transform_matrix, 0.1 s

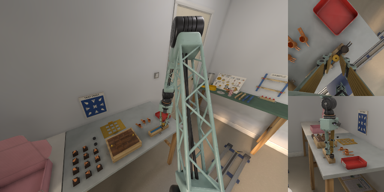R 563 -407 82, 0 0 -100, -77 -64 0, 33. Camera 56 161 801, 74 -48 -48, -54 -84 0
matrix: 0.640 -0.768 0.003 0.563 -0.768 -0.640 0.000 -0.407 0.002 -0.002 -1.000 0.082; gripper: 0.033

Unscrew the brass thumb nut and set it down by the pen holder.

matrix: 0.334 -0.943 0.003 0.563 -0.943 -0.334 -0.001 -0.407 0.002 -0.002 -1.000 0.082
